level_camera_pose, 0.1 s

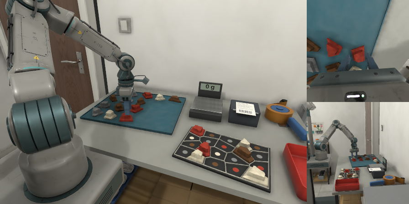R -121 396 750, -1 100 -1, -2 -1 -100, 48. Base. Camera 455, 0 43 90, 100 1 0
R470599438499600499498499400048 B500500500

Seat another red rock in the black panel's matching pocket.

R470600438499600499498499400048
